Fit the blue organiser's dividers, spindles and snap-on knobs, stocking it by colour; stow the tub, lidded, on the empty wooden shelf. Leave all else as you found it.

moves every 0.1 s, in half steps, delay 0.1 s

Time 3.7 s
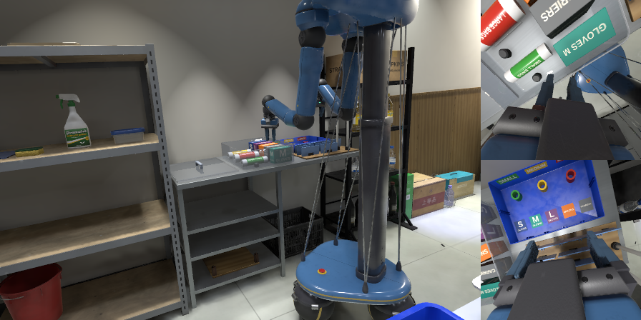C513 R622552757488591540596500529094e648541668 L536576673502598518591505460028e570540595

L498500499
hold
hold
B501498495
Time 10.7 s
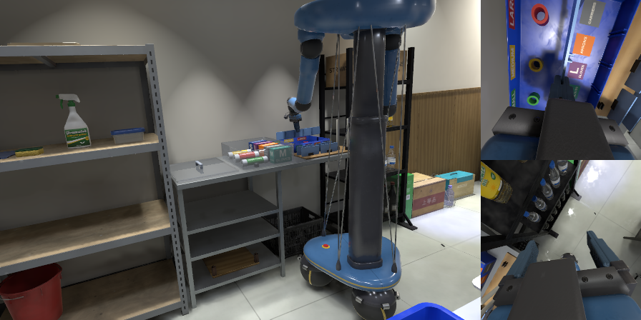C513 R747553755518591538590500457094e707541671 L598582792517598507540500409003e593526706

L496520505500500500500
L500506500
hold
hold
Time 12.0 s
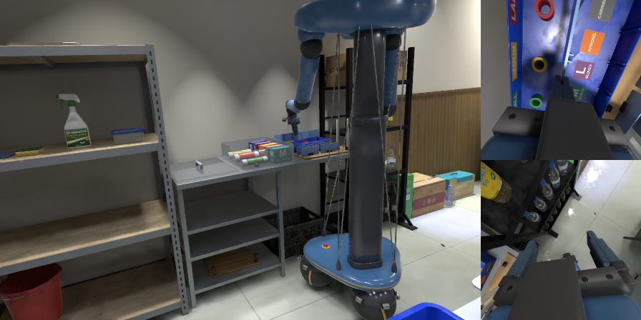C513 R747553755518591538590500457094e707541671 L596587792516598507540500408003e592524709

L504506500500500500500
L504510500501500498500
L504514500
L504512502500500500500
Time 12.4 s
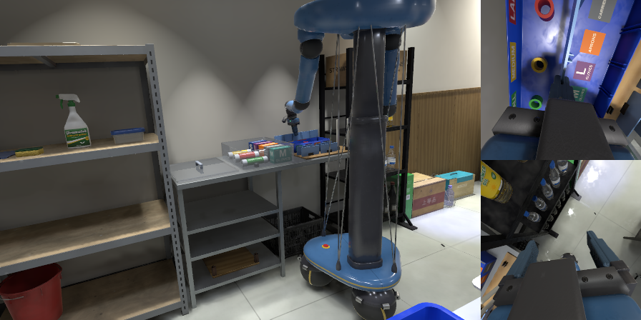C513 R747552755518591538590500457094e707541671 L596589792518598508540500408003e591524708

L504498502
hold
hold
hold
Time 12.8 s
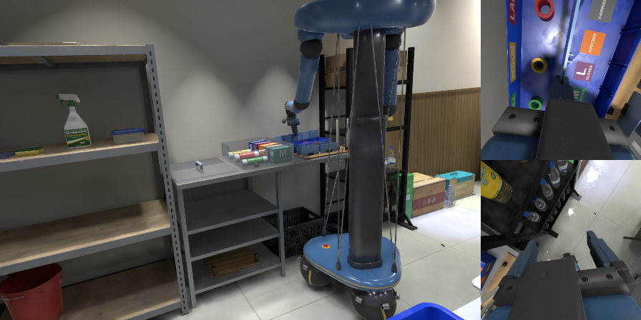C513 R747553755518591538590500457094e707541671 L596589792518598508540500408003e591524708

hold
hold
L508526501499500502500
L510550502
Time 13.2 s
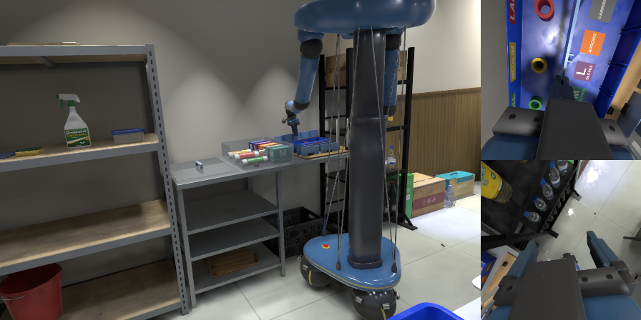C513 R747552755518591538590500457094e707541671 L596589792518598508540500408003e591524708

L510560502
L509556504
L508560501
L508568501498500505523
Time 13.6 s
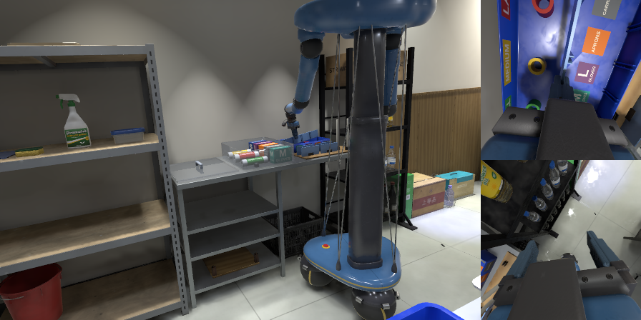C513 R747552753518590539590500457094e707541671 L596594792519598509540501408004e591522711

L508570501
hold
R499506513 L498512514500500500503
hold
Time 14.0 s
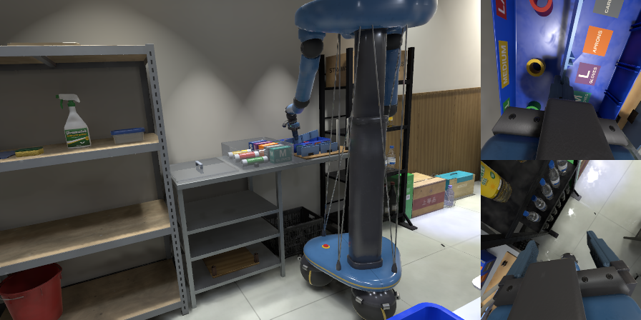C513 R747552754518590538590500457094e707541671 L596597793518598508540501408004e591522711

hold
hold
hold
L503510497
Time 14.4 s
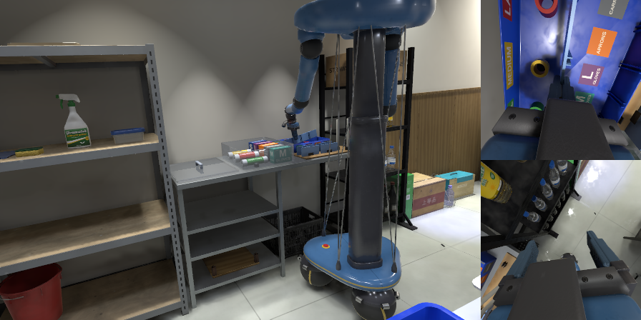C513 R747553755518591538590500457094e707541671 L596597795517598509540501408005e591522712

L503508497
L503506499
L501504498498500499504
L501500498498494499500
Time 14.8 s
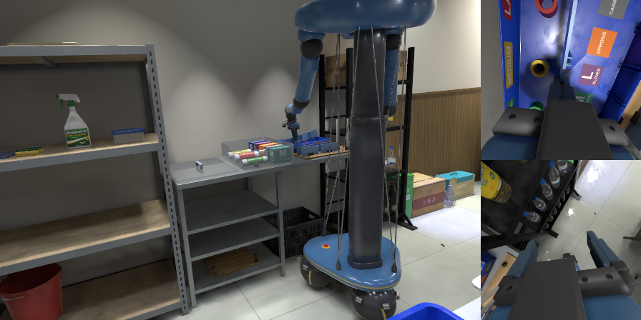C513 R747553755518591538590500457094e707541671 L596597795517598509540502408005e591522711

L498496499500490500500
hold
hold
L500500500500500500492
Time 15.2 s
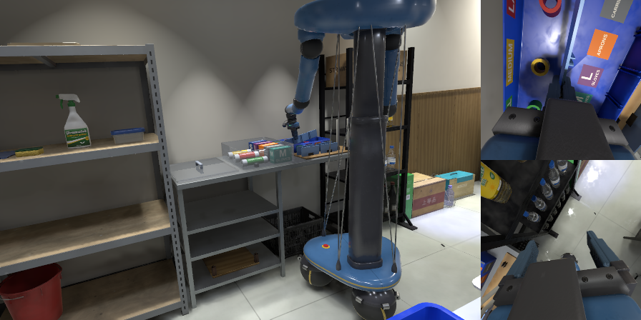C513 R748553755518591538590500457094e707541671 L596596795517598510545501410009e591522711

hold
hold
hold
hold
hold
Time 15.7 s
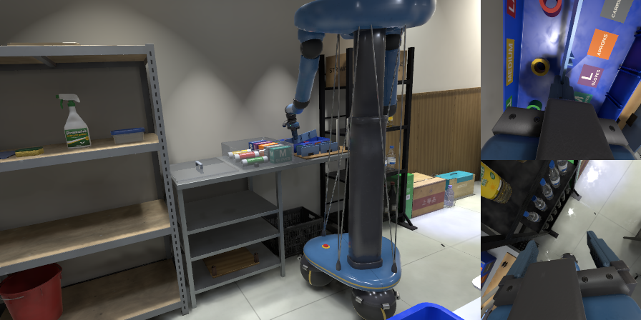C513 R747553755518591538590500457094e707541671 L596596795517598510545501411003e591522711

hold
L500494500498500499500
L498488499497500503500
L498484499496500505500
L501482498496502505500
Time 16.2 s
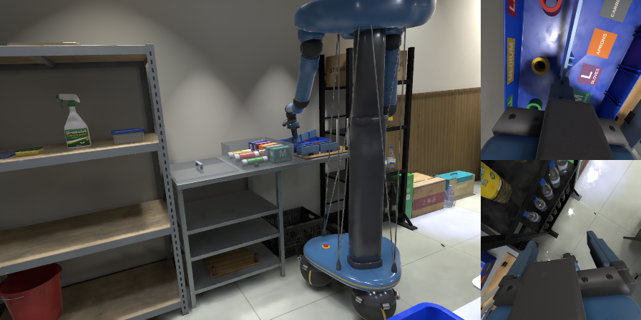C513 R747553755518591538590500457094e707541671 L595594794515599507545500411003e591522711

L502480496498504505500
L503478493497504507500
L504480491496504509500
L503480493496504509500
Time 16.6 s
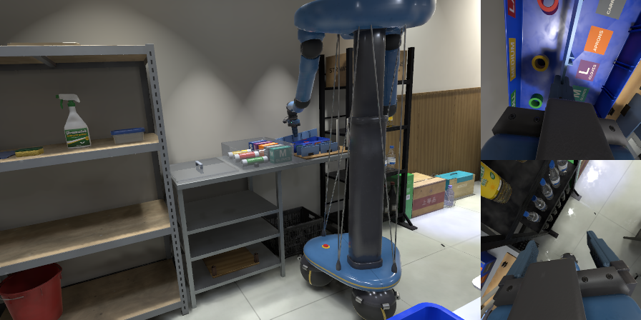C513 R747553755518591538590500457094e707541671 L596590793511599505542500409003e592522711

L502480495497504507500
L502482496497504507500
L502488496498502505500
L501494498
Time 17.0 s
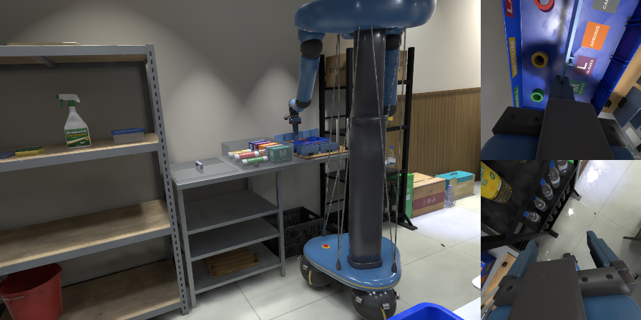C513 R747553755518591538590500457094e707541671 L596587792505600502540500408003e594522711

hold
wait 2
L498504499497500501500
L498508499
L498508499499500502500
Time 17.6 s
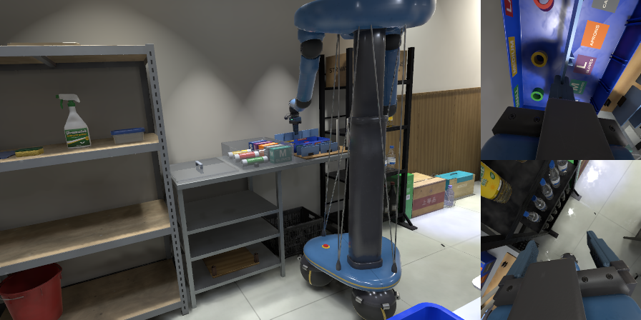C513 R747553755518591538590500457094e707541671 L596587792504600500540499408003e594521712

L498508499
L500508500
L500508500
L500510500
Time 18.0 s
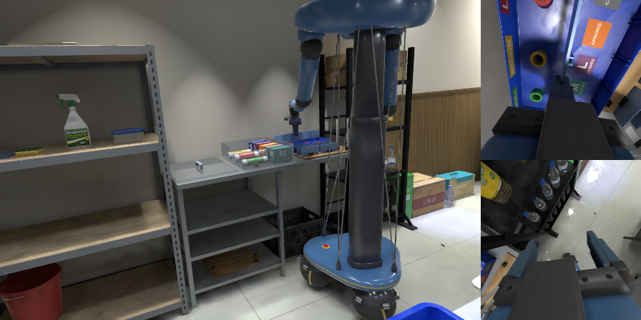C513 R747553755518591538590500457094e707541671 L596589792503600500540499408003e595521713

L500508500
L500502500
hold
hold
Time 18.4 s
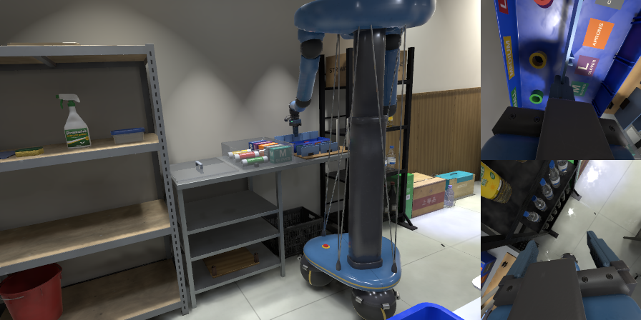C513 R747553755518591538590500457094e707541671 L596591792503600500540499408003e595521713

hold
hold
L501498498
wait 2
L499522497
L499544497
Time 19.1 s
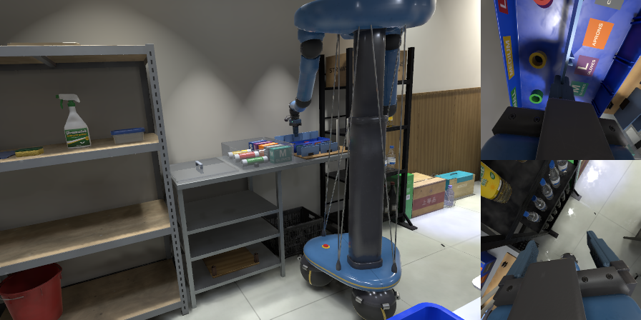C513 R747553755518591538590500457094e707541671 L596591792503600501540499408003e595521713

L500550496
L500546496
L500536496
L499524497498500499523
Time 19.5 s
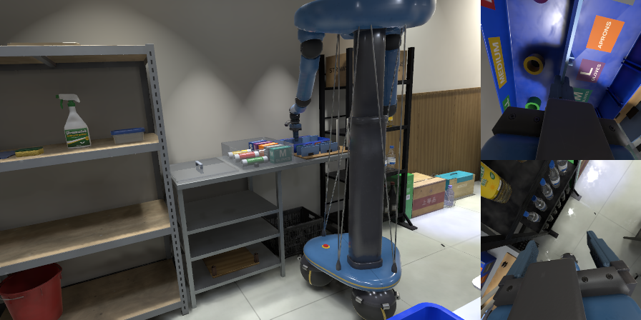C513 R747553755518591538590500457094e707541671 L596601792503600501540500408004e595519714

L501512498
L501504498
hold
hold
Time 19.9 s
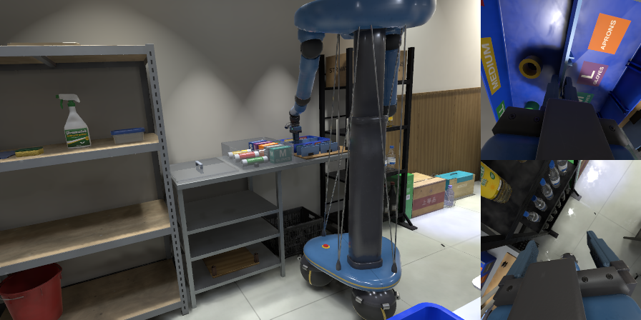C513 R747553755518591538590500457094e707541671 L596604792503600500540499408026e595517717

hold
hold
hold
L498470499
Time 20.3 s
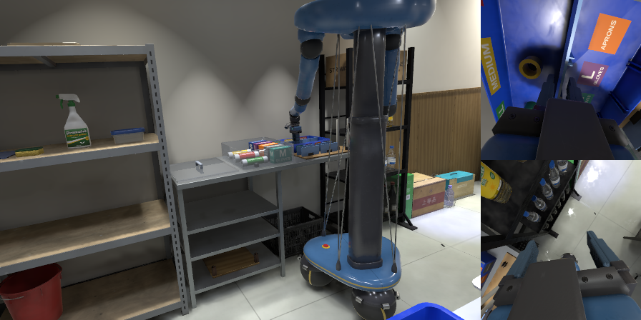C513 R747553755518591538590500457094e707541671 L596604792503600500540499408027e595517717

L502442496
L511440485
L524452467
L542468440499502502500
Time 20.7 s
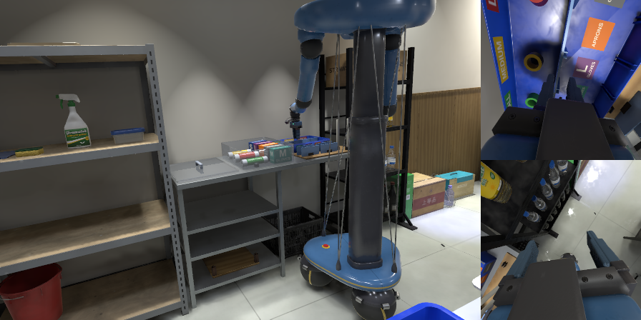C513 R747553755518591538590500457094e707541671 L598593790503600501540499408027e595522712

L561482418
L568494406499502502500
L570500402
L570502402499502502500
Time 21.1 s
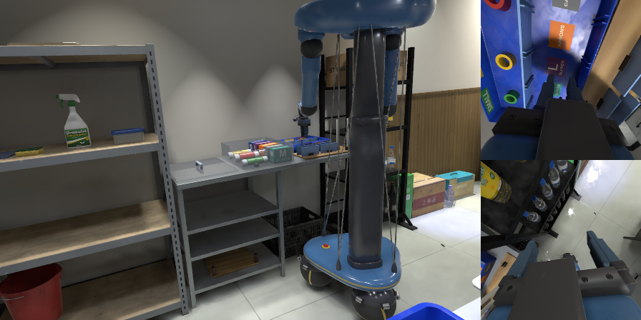C513 R747553755518591538590500457094e707541671 L611590772502600501539500408027e599532695

L570504402
L572504403499502502500
L568506406
L558506419497502501500
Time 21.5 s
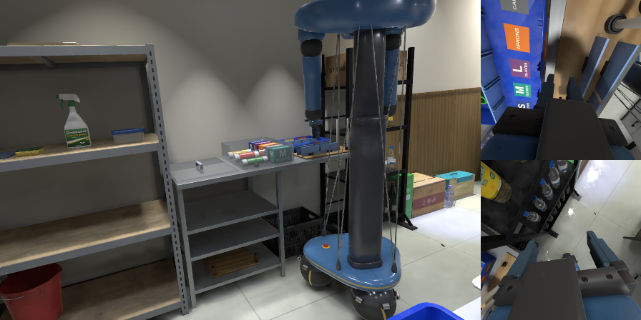C513 R747553755518591538590500457094e707541671 L628590749500600501538501407027e601540673

L546506437
L524506465
hold
hold
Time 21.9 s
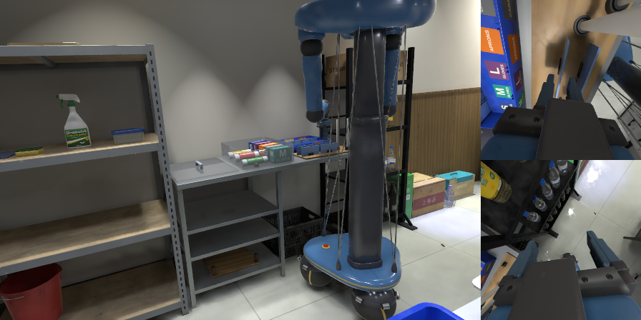C513 R748553755518591538590500457094e707541671 L634591740500600500537501407027e601541668

L500500500
L502502501
L503516499
L501534498
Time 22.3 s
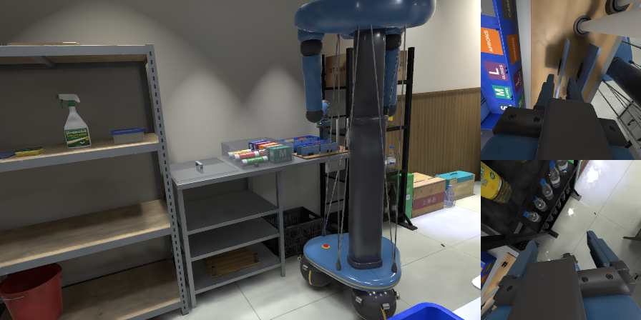C513 R747553755518591538590500457094e707541671 L634592741500600500537500407027e601541668

L501540498
L500536500
L500526500
L500518500
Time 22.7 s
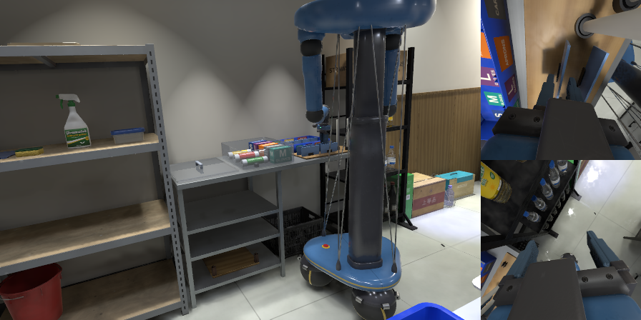C513 R747553755518591538590500457094e707541671 L635600741500600500537500407027e601541668

hold
hold
L500500500500498500474
hold
